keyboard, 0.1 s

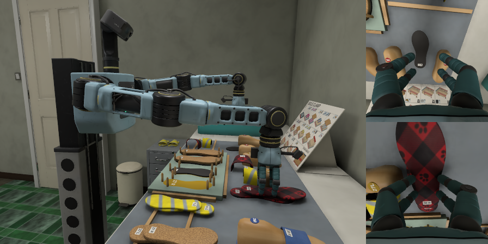R 260 321 661, 0 100 0, -26 0 -97, 40, tips 18 -29 131, 19 28 130, -19 27 130, -19 -27 131. L 290 204 1194, -1 100 0, 16 0 99, 45, tips 18 31 131, 19 -30 131, -19 -31 131, -19 31 131. Base. Camera 366, 0 17 99, 100 0 0

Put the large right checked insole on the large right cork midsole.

R> a7 r18 w8 x15 L> x1
